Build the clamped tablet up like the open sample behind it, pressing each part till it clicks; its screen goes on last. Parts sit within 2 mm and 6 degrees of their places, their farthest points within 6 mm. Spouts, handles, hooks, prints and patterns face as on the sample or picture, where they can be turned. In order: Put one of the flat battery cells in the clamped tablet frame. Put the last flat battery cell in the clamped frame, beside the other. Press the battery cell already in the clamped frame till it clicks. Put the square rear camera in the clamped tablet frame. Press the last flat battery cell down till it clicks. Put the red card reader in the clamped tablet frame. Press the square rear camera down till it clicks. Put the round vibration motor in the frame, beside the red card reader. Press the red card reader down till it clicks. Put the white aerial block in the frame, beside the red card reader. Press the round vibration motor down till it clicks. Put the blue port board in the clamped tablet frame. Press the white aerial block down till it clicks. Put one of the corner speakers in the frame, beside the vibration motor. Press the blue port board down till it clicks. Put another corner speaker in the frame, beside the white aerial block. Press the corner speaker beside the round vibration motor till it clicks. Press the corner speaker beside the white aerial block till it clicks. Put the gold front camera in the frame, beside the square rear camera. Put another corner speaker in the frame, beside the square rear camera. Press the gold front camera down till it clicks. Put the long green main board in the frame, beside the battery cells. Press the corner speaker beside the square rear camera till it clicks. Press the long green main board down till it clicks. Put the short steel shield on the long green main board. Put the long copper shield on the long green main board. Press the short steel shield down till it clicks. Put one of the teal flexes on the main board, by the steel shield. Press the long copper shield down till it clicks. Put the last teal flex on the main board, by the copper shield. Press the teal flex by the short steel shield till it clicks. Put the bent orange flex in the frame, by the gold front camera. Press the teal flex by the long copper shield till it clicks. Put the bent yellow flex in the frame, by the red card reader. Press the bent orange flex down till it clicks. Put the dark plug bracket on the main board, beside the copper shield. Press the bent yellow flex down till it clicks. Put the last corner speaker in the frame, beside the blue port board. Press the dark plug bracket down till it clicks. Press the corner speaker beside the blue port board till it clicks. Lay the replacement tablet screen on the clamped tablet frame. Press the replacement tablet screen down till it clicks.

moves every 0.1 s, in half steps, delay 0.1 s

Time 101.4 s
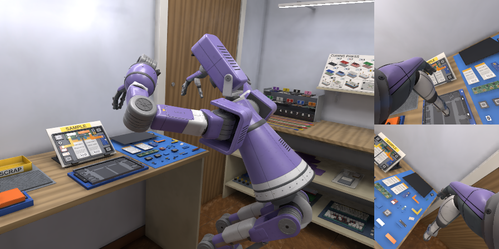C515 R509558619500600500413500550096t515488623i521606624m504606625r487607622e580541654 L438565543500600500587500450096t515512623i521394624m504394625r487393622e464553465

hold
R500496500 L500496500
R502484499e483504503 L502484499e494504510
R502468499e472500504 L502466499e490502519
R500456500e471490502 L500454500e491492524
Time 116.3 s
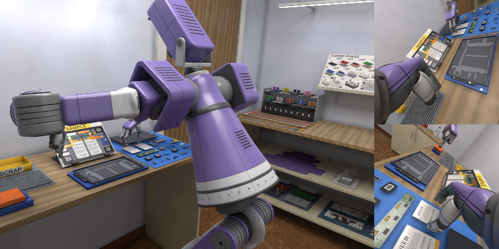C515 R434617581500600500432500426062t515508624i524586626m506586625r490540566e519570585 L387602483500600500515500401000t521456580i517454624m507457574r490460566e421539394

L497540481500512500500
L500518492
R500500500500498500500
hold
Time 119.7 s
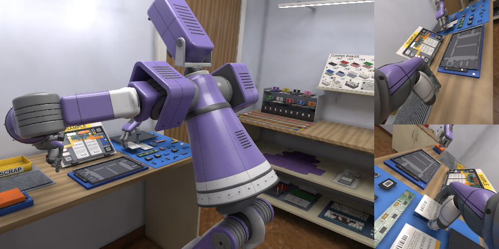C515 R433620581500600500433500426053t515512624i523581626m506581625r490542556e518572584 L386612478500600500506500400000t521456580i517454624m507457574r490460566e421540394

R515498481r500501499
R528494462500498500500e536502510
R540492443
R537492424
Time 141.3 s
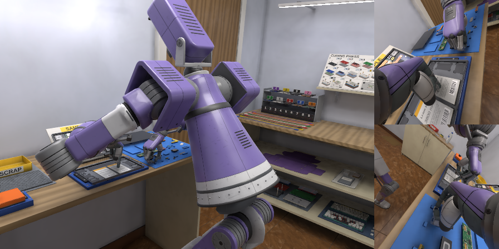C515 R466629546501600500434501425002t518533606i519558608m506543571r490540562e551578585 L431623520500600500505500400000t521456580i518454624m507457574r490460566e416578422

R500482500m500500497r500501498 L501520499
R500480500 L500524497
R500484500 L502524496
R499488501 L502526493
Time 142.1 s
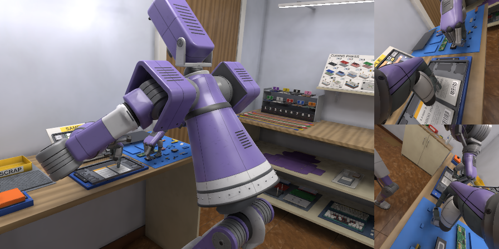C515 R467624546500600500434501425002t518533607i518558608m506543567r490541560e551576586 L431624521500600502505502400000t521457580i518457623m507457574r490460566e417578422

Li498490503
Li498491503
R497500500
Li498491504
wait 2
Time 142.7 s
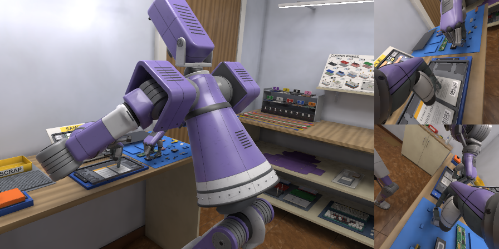C515 R466624546500600500434501425002t518533607i518558608m506543567r490541560e550576586 L431624521500600502505502400000t521456580i518457623m507457574r490460566e416578422

R482500500497500497500 L502508487494498500500i498487504
R463498498496500493500 L494490481492498500500i498488504
R439494495492500488500 L460476474i498489503
R424492493489500485500 L424466466i499496501
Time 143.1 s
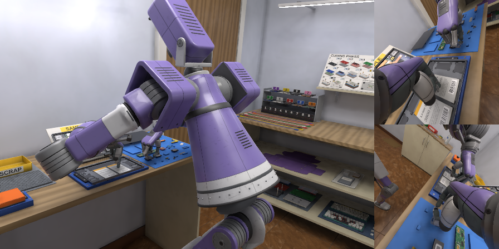C515 R463624546503600499434501425002t518533607i518558608m506543567r490541560e546577586 L431623519501600499505499400000t521456580i517448626m507457574r490460566e416577422

R408492491488500484500e388500485 L402470456i501505499
R400492490488500481500 L396480453i501508498
R393492491488500481500 L394486453
R397496490488500481500 L403490458
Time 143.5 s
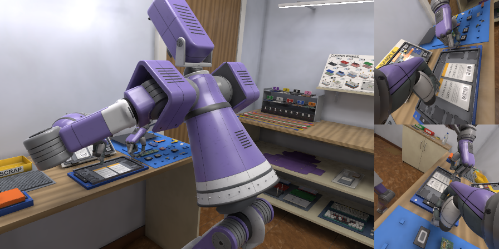C515 R446622544515598491435503424002t518533607i518558608m506543567r490541560e524578582 L413617510500600498505498400000t521456580i517449626m507457574r490460566e414565413

R406502491488500484500 L423490465
R420512494491500487500 L446492476i500501500
R446520497 L472496487
R469524498
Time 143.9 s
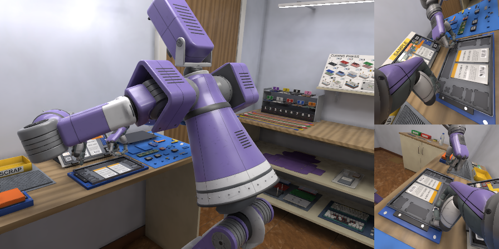C515 R427622542527595482436504424002t518533607i518558608m506543567r490541560e501575572 L397615503501600498506498400000t521456580i517452625m507457574r490460566e414559409

R487518501
R496510501
hold
hold
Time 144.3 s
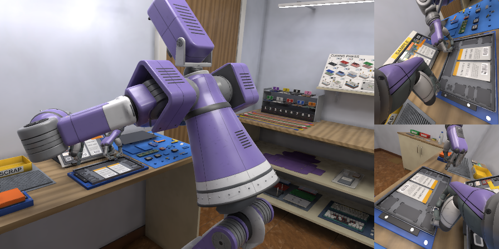C515 R423626541527595482436504424002t518533607i518558608m506543567r490541560e496574568 L396615503500600498506498400000t521456580i517452624m507457574r490460566e414559408

hold
hold
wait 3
R503500500t499504498m500501499r500501499
hold
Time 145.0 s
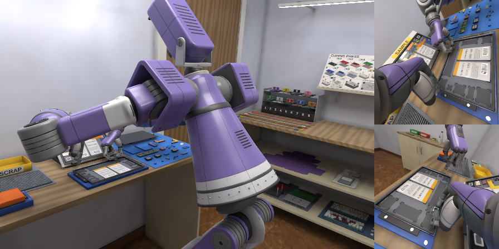C515 R423626541527595482435504424002t518533607i518558608m506543567r490541560e496574568 L396615503500600498506498400000t521456580i517452624m507457574r490460566e414559408

R500500500
hold
R500502500499502499500
R500504500495506497500
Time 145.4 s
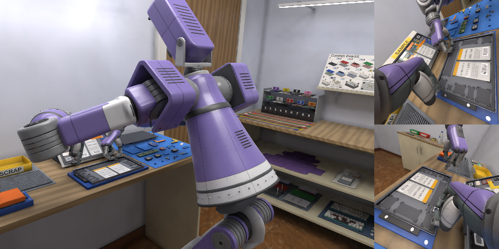C515 R423626541527595482435504424003t517533607i518558608m506544566r490542559e496575569 L396615503500600498506498400000t521456580i517452624m507457574r490460566e414559408

R500506500493506495500
R500506500
R500504500499502499500t500502499i500498499
Rt500500499i500499500
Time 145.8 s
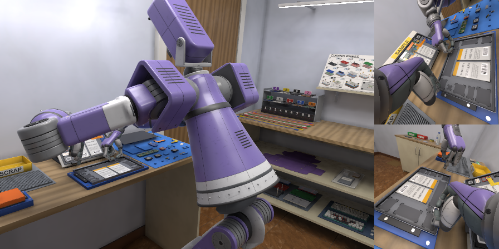C515 R423627541529593478433503426003t517533607i518558608m506544566r490542559e496575568 L396615503500600498506498400000t521456580i517452624m507457574r490460566e414559408

Rt500499500i500501500
Rt500498500i500502500
Rt500497501i500503500
Rt500498500i499505500m500500502r500499503
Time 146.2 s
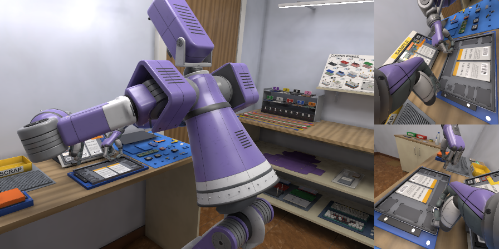C515 R423627541529593478433503426005t517532607i518559608m506544566r490542559e496575568 L396615503500600498506498400000t521456580i517452624m507457574r490460566e414559408

Rt501499500m500499505r500499505
Rm500500506r500499505
Rm500500505r500499504
Rm500500502
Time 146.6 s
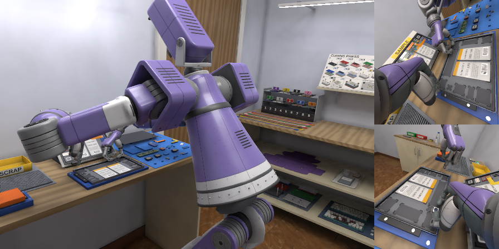C515 R423627541529593478433503426008t517530607i518564608m506544571r490541563e496575568 L396615503500600498506498400000t521456580i517452624m507457574r490460566e414559408

Rm500500502
Rr500500501
hold
R500492500
R501474501501504501500
R509462510503512503500t500495500i500505499 L504500507
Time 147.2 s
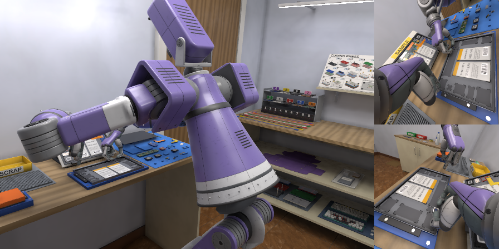C515 R423626541529593478432503426008t517530607i518564608m506544574r490540566e496575568 L396615503500600498506498400000t521456580i517452624m507457574r490460566e414559408

R521462524504524504500t499491499i499509499 L513502521
R535474536504534504500t499492500e578504554 L528502540
R543486542505538506500t499495500 L541504557e488528540
R546496542505538506500 L550504571
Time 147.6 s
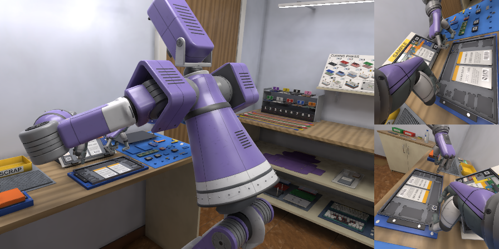C515 R428619546521595477420503440021t517522606i517572607m506544574r490540566e506575576 L400615508501600498506498400000t521456580i517452624m507457574r490460566e413562411

R543498542507536505500 L552504577501500501500
R544502544505536503500 L558506580503500500500
R543502545507536505500 L558504582
R543504542508536503500 L555504580
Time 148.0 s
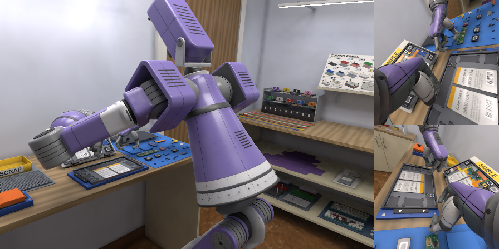C515 R437619555512597477407502463022t516521607i517573607m506544574r490540566e524576584 L411617524500600499505499400000t521456580i517452624m507457574r490460566e411570424

R543504542507536502500 L551504572
R543502542507536502500 L543504560
R544502544508536500500 L533502546
R543502542508536500500 L518502527
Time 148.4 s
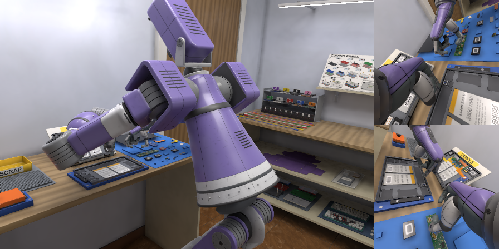C515 R444620563505598480401502486022t516521607i517573607m506544574r490540566e539576587 L420617537500600499505499400000t521456580i517452624m507457574r490460566e412578440

R542504543508536500500 L508500512503500500500
R540502542508536500500
R542502541510538499500e550486501
R542502541510536499500
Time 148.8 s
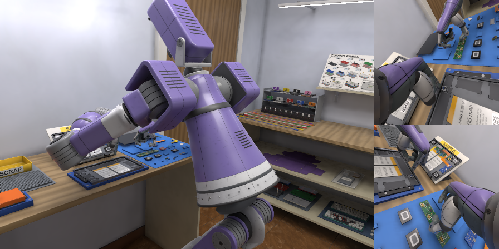C515 R453620572500599485401501512022t516521607i517573607m506544574r490540566e551574587 L423617541500600500505500400000t521456580i517452624m507457574r490460566e413579443

R540504542509536498500
R542504543509536498500
R542502543509538498500
R543502542507538496500
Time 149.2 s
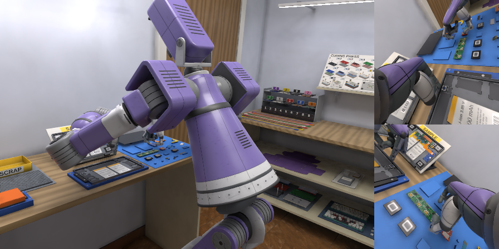C515 R462621582498600493408501540022t516521607i517573607m506544574r490540566e560572587 L422617541500600500505500400000t521456580i517452624m507457574r490460566e413579443

R542504543507538496500
R539504540509534495500
R534504534507530496500
R524500524504520496500
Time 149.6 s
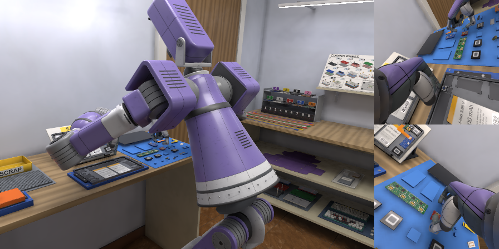C515 R470621591499600499422500562022t516521607i517573607m506544574r490540566e565570586 L422617541500600500505500400000t521456580i517452624m507457574r490460566e413579443

hold
R503500503501502499500
hold
hold
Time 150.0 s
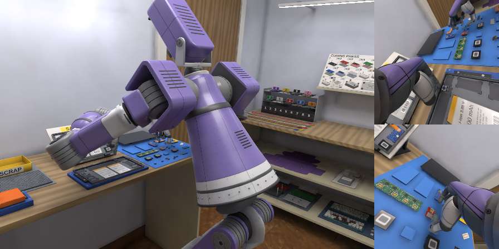C515 R473621593500600500426500567022t516521607i517573607m506544574r490540566e567570585 L422617541500600500505500400000t521456580i517452624m507457574r490460566e413579443

R499510499 L500506500
R500520497 L500514500
R500530497 L500520500
R500534500 L501522499
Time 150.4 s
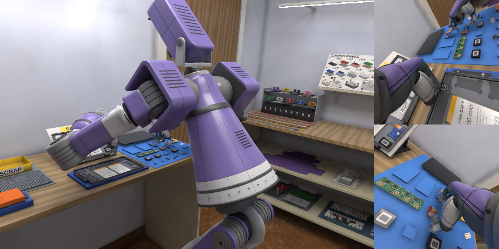C515 R473624593500600500426500567022t516521607i517573607m506544574r490540566e566571585 L422619541500600500505500400000t521456580i517452624m507457574r490460566e413580443

R500530500 L501520499
R500520500 L500514500
R500512500
L500502500
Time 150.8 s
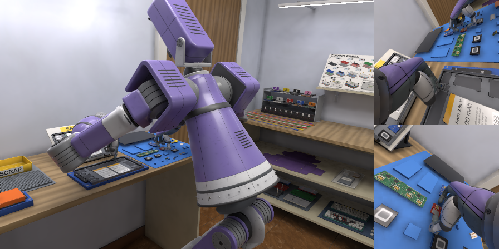C515 R473629593500600500426500567022t516521607i517573607m506544574r490540566e566573584 L422623541500600500505500400000t521456580i517452624m507457574r490460566e414581443

hold
Rt500503500i500497500
Rt501505500i501495500
hold
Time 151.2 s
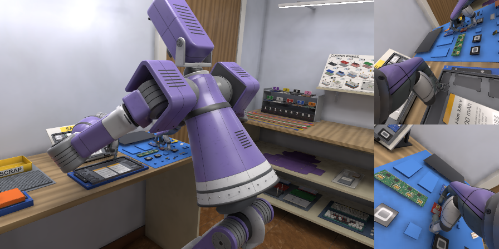C515 R473630593500600500426500567020t516522607i517571607m506544574r490540566e566574584 L423623541500600500505500400000t521456580i517452624m507457574r490460566e414581443

Ri501495501
Rt500502500i500495501
Ri500495500
Rt500499499i500499499
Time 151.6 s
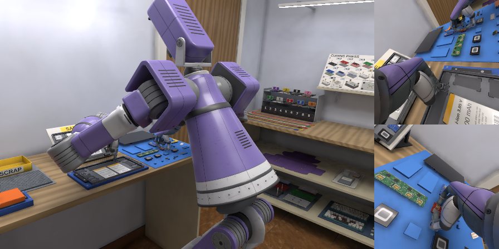C515 R473629593500600500426500567014t517526607i517566609m506544574r490540566e566574584 L423623541500600500505500400000t521456580i517452624m507457574r490460566e414581443

Rt500501499i500498498m500500497r500500497
hold
R500496500t500504499i500496499m500500497r500500497 L500504500
R500492500m500500497r500500497 L500508500
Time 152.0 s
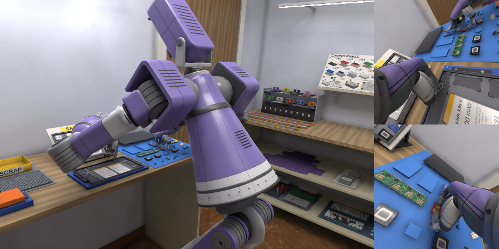C515 R473630593500600500426500567014t517525607i517566607m506544572r490540563e566574584 L423623541500600500505500400000t521456580i517452624m507457574r490460566e414581443

R500486500i501496499m500500497e501488507 L500512500
R500484500m500500497r500501498 L501518499
R500482500m500500497r500501498 L500520497497500500500
R500482500 L502524496
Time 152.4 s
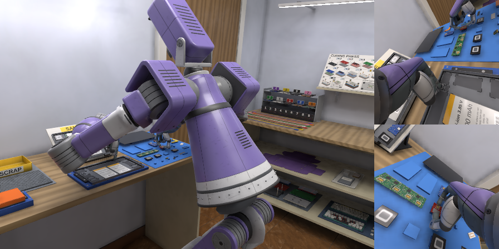C515 R473627593500600500426500567014t517526607i518566608m506544568r490541560e566572585 L422623541500600501505501400000t521456580i518455624m507457574r490460566e414582443

R499484501 L502526496
R499488501 L502528493
Li499495502
Li499493502
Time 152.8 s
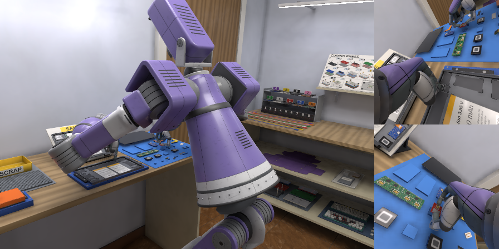C515 R473624593500600500426500567014t517526607i518566608m506544566r490541559e566571585 L422624542500600502505502400000t521456580i518456623m507457574r490460566e414582443

Li499494502
hold
Li499491503
hold
R496500501 L502528493i499493502
Li498491503
R497500503
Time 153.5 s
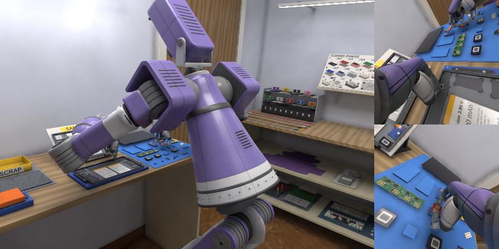C515 R473624593500600500426500567014t517526607i518566608m506544566r490541559e566571585 L422624542500600502505502400000t521456580i518456623m507457574r490460566e414582443

Li498489503
hold
R499500501
R493500493 L502518490i498490503
R484500479499500501500 L502502487494502500500i498489503
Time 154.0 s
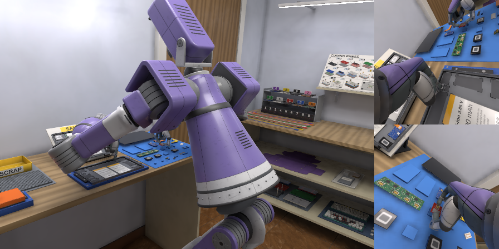C515 R473623593500600500426500567014t517526607i518566608m506544566r490541559e566571585 L422624541500600501505501400000t521456580i518456623m507457574r490460566e414582443

R470500460 L488488468494502500500i498489503
R459498443 L465476440i498490502e483462442
R449496425 L445472415i500498501
R442496415499500501500 L436482404i501504499
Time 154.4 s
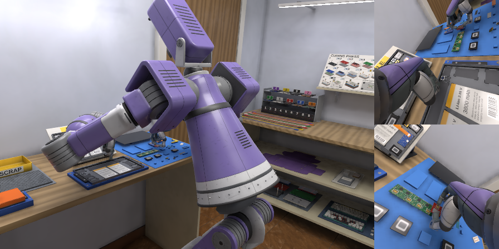C515 R466623584499600500426500567014t517526607i518566608m506544566r490541559e560576584 L418620532500600499505499400000t521456580i516447626m507457574r490460566e413578437

R437498412e416544481 L435492403499500499500
R436498410 L433494401i500504499
R437498412499498501500 L433494401i500502499
R440498412 L435496403
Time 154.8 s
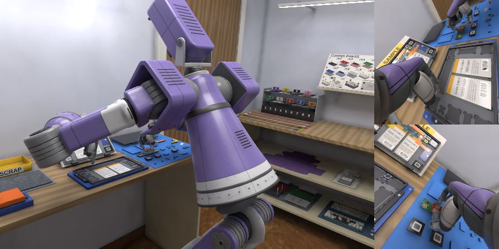C515 R453623565499600499426500567014t517526607i518566608m506544566r490541559e543585580 L404618512500600498505498400000t521456580i517451625m507457574r490460566e412567417

R440498412 L436496402
R437496409499500501500e408524454 L435496400i500501500
R437498409e411516451 L433494401i500500501
R437498412499500501500e415512447 L435494403i500501500
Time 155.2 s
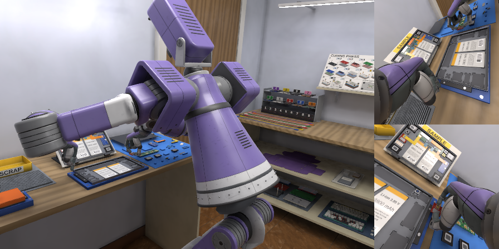C515 R440622547498600498426500567014t517526607i518566608m506544566r490541559e525592571 L391617492500600499505499400000t521456580i517452625m507457574r490460566e416554403

R437498409497498503500e417510440 L433494401i500501500
R438496413e424504439 L439496407i500499500
R438496410e424500434 L446494419
R437496409499500501500e427494428 L461496438
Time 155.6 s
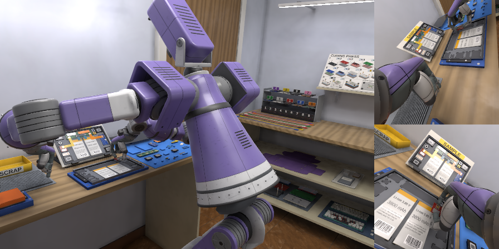C515 R427621529497600496425500566014t517526607i518566608m506544566r490541559e508594560 L378616472500600498505498400000t521456580i518454624m507457574r490460566e420544396

R440498412e430482439 L478500466i500498501
R437498412497500503500e422460452 L489500485i500498501
R442504418e426450462
R447512426e437450460
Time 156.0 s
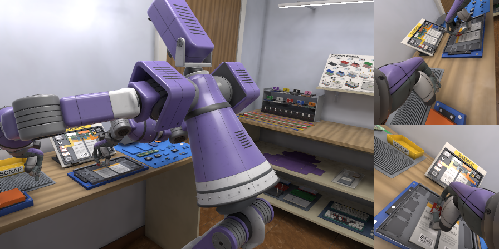C515 R414621510496600495425500566014t517526607i518566608m506544566r490541559e492589547 L373615466501600498505498400000t521456580i518453624m507457574r490460566e421541394

R461520441499498501500e454460466
R474526462e473476476
R487524482e491494487
R495514494e499500493
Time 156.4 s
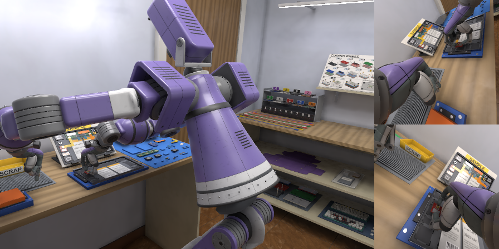C515 R407625499496600495425500566014t517526607i518566608m506544566r490541559e482581540 L373615466500600498505498400000t521456580i518452625m507457574r490460566e421541394

hold
hold
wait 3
R503500500
hold
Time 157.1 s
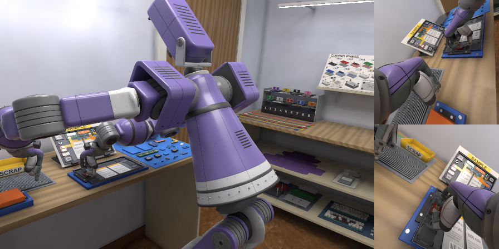C515 R407626499496600495425500566014t517526607i518566608m506544566r490541559e482581539 L373615466501600498505498400000t521456580i518452625m507457574r490460566e421541394

hold
hold
R500504500
R499508499
R499510499
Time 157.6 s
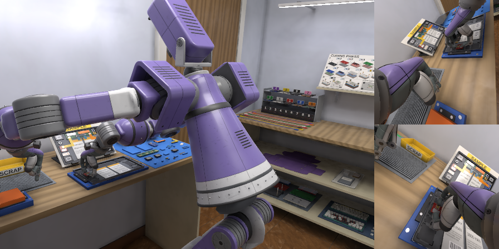C515 R407626499496600495425500566014t517526607i518566608m506544566r490541559e482581539 L373615466501600498505498400000t521456580i518452625m507457574r490460566e421541394

R500508500t500501499
Rt500501500i500499500
R500502500t500499500i500501500
Rt500498500i500502500
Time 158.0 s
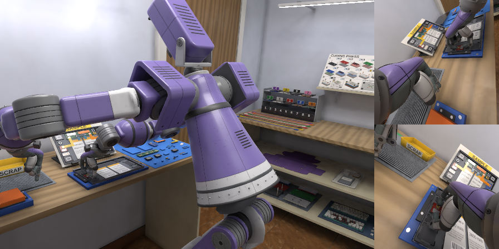C515 R407628499496600495425500566014t517526607i518566608m506544566r490541559e482582539 L373615466501600498505498400000t521456580i518452625m507457574r490460566e421541394

Rt500497500i500503500
Ri500503500
Rt499498500i499504500
hold
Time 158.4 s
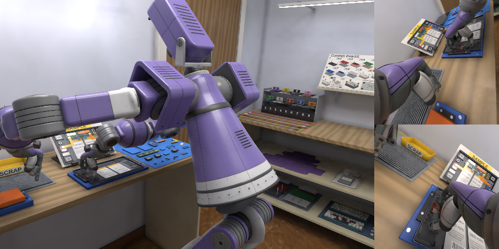C515 R407628499496600495425500566018t517523607i518568608m506544566r490541559e482582538 L373615466501600498505498400000t521456580i518452625m507457574r490460566e421541394

Ri499503501
hold
hold
R501482501 L512502511
R508462506500498500500t500503500i500497500m500500508r500499507e493482522 L526502523
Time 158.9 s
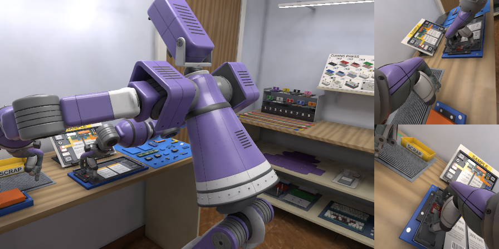C515 R407628499496600495425500566020t516522607i517571608m506544566r490541559e482582538 L373615466501600498505498400000t521456580i518452625m507457574r490460566e421541394

R528452523501494501500t501505500i501494499e503476554 L544504541
R553460544503490500500i501494499e517470584 L555504553
R575476559501486499500m500500502e539480597 L566504565503500500500
R584492567500484497500t500502500i500498500e560494600 L570504569
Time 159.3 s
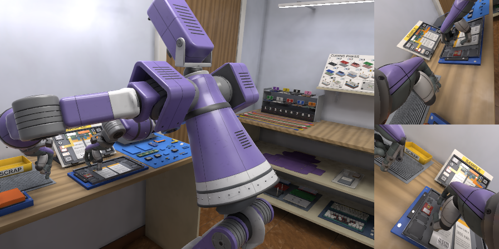C515 R412620503495600496422499563014t517526607i517567608m506544574r490540566e483578548 L381616473501600498505498400000t521456580i518452625m507457574r490460566e420542395

R590504570502484496500e573502593 L571506568
R588506569502486496500t500498499e579498588 L570506566
R588506569501486499500t500501499i500496499m500500498r500500498e585494583 L566504565
R590506570501484499500t500499500i500499500m499500500r500499500e599498575 L561504559503498500500
